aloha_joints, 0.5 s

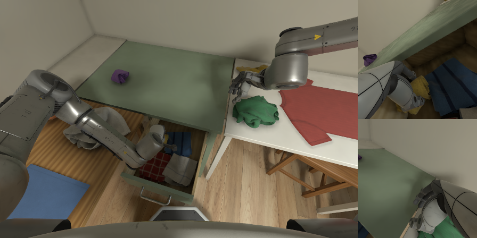R joints 106 73 -117 119 -126 37 -80, 572 -221 939, 2 26 -97, 100 -9 0, 34, tips 14 25 134, 25 76 135, 7 76 135, -11 76 132. L joints 70 36 -124 116 5 -77 136, 510 87 687, 10 0 -99, -99 -1 -10, 18, tips 15 -31 135, 25 -64 136, 6 -66 136, -11 -60 131. Torso joints 690. Base. Head 0 53. Camera 129 -1 1379, 59 0 -80, 0 -100 0
[1.215, 0.620, -2.173, 2.022, 0.079, -1.341, 2.374, 0.17, 0.015, -0.031, 0.135, 0.025, -0.064, 0.136, 0.006, -0.066, 0.136, -0.011, -0.060, 0.131, 1.845, 1.279, -2.050, 2.080, -2.200, 0.642, -1.402, 0.33, 0.014, 0.025, 0.134, 0.025, 0.076, 0.135, 0.007, 0.076, 0.135, -0.011, 0.076, 0.132, 0.690, 0.000, 0.000, 0.000, 0.000, 0.930]

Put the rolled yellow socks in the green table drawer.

[1.142, 0.608, -2.145, 1.947, 0.038, -1.318, 2.349, 0.03, 0.016, -0.035, 0.134, 0.025, -0.062, 0.135, 0.006, -0.066, 0.136, -0.011, -0.059, 0.131, 1.842, 1.277, -2.049, 2.080, -2.204, 0.642, -1.399, 0.33, 0.014, 0.026, 0.134, 0.025, 0.076, 0.135, 0.007, 0.077, 0.136, -0.011, 0.076, 0.132, 0.691, 0.000, 0.000, 0.000, 0.001, 0.931]
